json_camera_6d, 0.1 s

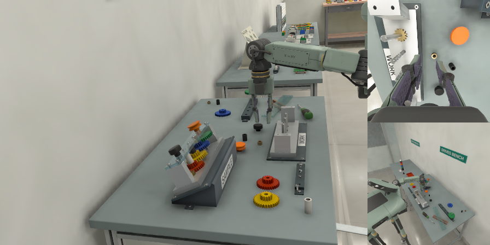R 287 -19 1379, 12 94 32, -95 1 32, 30. Base. Camera 568, -11 -94 -32
{"arm": {"position": [0.287, -0.019, 1.379], "rotation": [-0.303, 0.336, -0.892, -0.946, 0.008, 0.324], "gripper": 0.030}, "base": [0.000, 0.000, 0.000]}

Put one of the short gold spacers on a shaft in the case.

{"arm": {"position": [0.282, 0.013, 1.401], "rotation": [-0.304, 0.337, -0.891, -0.946, 0.002, 0.323], "gripper": 0.030}, "base": [0.000, 0.000, 0.000]}
